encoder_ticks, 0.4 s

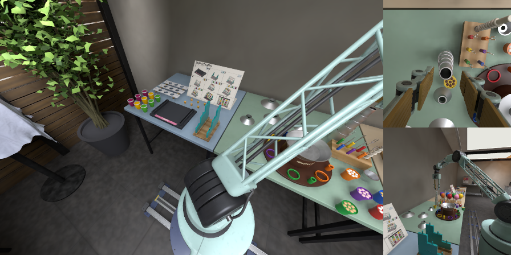R joints 124 44 60 0 77 -116, -505 -779 1072, 1 1 -100, 14 99 2, 51. Torso joints 14. Base. Camera 20 141 1443, 35 -59 -73, -86 -51 0
3463,2546,2731,2046,2924,728,51,14,0,0,2048

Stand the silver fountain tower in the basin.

3463,2545,2744,2046,2901,728,51,14,0,0,2048
